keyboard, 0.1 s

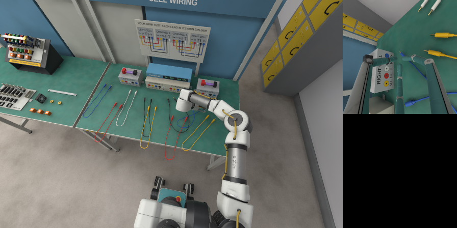R 270 922 592, 69 59 42, -50 81 -30, 18, tips 0 -15 199, 13 7 200, -13 7 200. Base. Camera 985, 0 88 48, 100 0 0

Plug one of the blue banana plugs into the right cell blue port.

> d2 f4 w1
